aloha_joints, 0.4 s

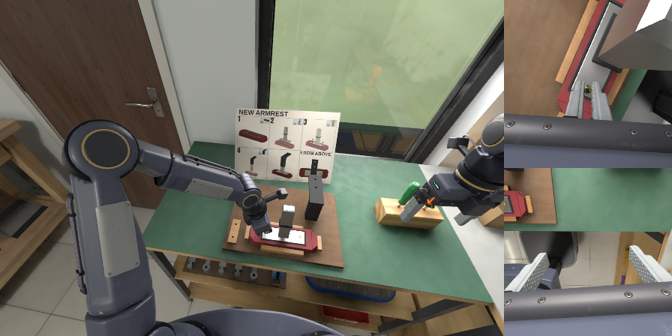R joints -2 -5 -16 98 -21 82 -12, 335 -383 300, 0 0 -100, 0 -100 0, 110. L joints -5 44 26 111 -44 32 -13, 411 -23 76, 8 -30 -95, -97 -25 0, 10. Torso joints 502. Base. Camera 53 4 718, 70 5 -71, 6 -100 0
[-0.094, 0.771, 0.451, 1.938, -0.768, 0.561, -0.235, 0.09, -0.037, -0.084, -0.288, 1.719, -0.367, 1.424, -0.211, 1.00, 0.502, 0.000, 0.000, 0.000]

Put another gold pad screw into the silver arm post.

[-0.096, 0.781, 0.442, 1.938, -0.777, 0.550, -0.232, 0.00, -0.037, -0.084, -0.288, 1.718, -0.367, 1.424, -0.211, 1.00, 0.502, 0.000, 0.000, 0.000]
